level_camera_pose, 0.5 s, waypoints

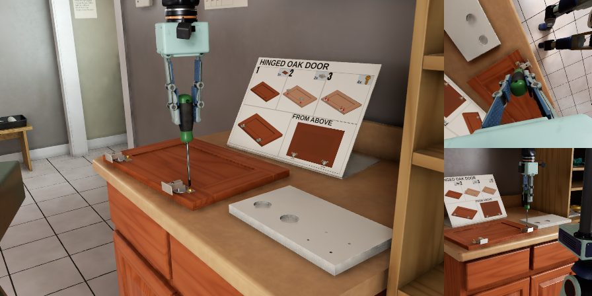R -81 181 857, 0 100 -2, -92 -1 -39, 32. Base. Camera 378, -1 29 96, 100 3 0
R480545464500600498408499461032 B500500500

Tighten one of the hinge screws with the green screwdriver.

R480545464500600498498498400022 B499500500
